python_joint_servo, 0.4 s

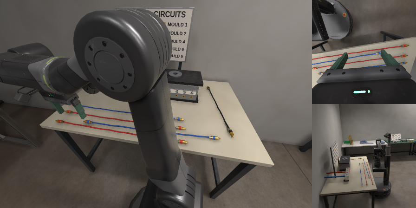R joints -89 22 71 -1 87 86, 135 473 226, 2 0 -100, -6 100 0, 102. Torso joints 320. Base. Camera -90 29 571, 73 24 -64, 32 -95 0
arm.servo_j([-1.557, 0.385, 1.238, -0.017, 1.517, 1.500])
arm.gripper.move(0.102)
torso.move(0.320)
base.move(0.000, 0.000, 0.000)

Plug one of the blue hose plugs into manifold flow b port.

arm.servo_j([-1.514, 0.509, 1.159, -0.094, 1.433, 1.184])
arm.gripper.move(0.036)
